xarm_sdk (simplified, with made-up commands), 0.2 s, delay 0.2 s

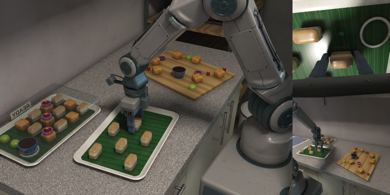R 446 144 23, 0 -1 -100, 20 -98 1, 54. Camera -81 850 682, 48 -70 -53, -82 -57 0
arm.set_servo_cartesian([446.0, 143.9, 23.5, 179.5, 0.0, 11.4])
arm.set_gripper_position(415)

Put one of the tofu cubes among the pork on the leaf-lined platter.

arm.set_servo_cartesian([449.3, 135.5, 60.4, 179.5, -0.1, 11.7])
